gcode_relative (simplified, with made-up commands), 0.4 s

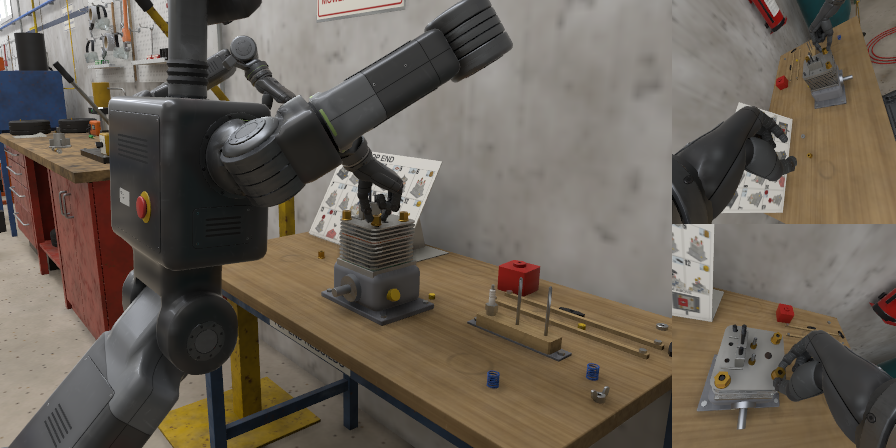R 379 -54 971, 9 23 -97, 92 -38 -1, 5, tips 14 32 125, 16 61 126, 6 44 75, -10 40 66, -21 39 59. L 411 364 1112, 0 0 -100, -50 87 0, 14, tips 16 -27 124, 15 -68 125, 6 -44 74, -10 -41 66, -22 -39 60. Base. Camera -352 -892 1233, 58 78 -24, 80 -60 -1

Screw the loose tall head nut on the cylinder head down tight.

T1 G91 G1 X-0.6 Y1.5 Z0.3 A-0.1 B-0.1 C-49.5 S0.0
T1 M100 (thumb) 1.2 4.1 -1.2
T1 M100 (index) 0.7 -4.5 -1.1
T1 M100 (middle) 0.2 0.1 -4.5
T1 M100 (ring) 0.1 -0.1 -4.4
T1 M100 (little) 0.2 0.4 -3.1
T2 G91 G1 X0.0 Y0.5 Z-0.2 A0.0 B0.0 C0.0 S13.7
